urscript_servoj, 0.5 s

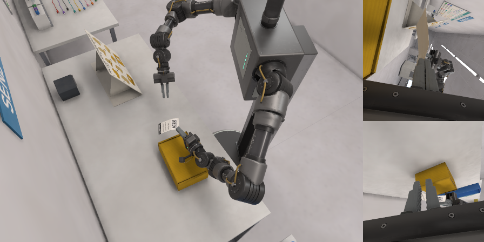R joints 67 31 -85 102 -50 -2 60, 480 -31 168, -2 64 -77, -100 -4 0, 10. L joints 43 60 -109 110 37 16 -36, 425 191 169, 52 -85 -7, 13 0 99, 0. Torso joints 902. Base. Camera 462 865 1289, -4 -54 -84, -100 8 0
servoj([1.1730, 0.5332, -1.4867, 1.7768, -0.8801, -0.0417, 1.0455]) # right
rq_move(231) # right
servoj([0.7505, 1.0467, -1.9108, 1.9237, 0.6464, 0.2879, -0.6280]) # left
rq_move(255) # left
set_torso([0.902])
set_base([0.000, 0.000, 0.0000])

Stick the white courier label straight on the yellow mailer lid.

servoj([1.1733, 0.5364, -1.4857, 1.7782, -0.8802, -0.0402, 1.0447]) # right
servoj([0.7506, 1.0460, -1.9108, 1.9249, 0.6461, 0.2859, -0.6292]) # left
set_base([0.000, 0.000, 0.2436])
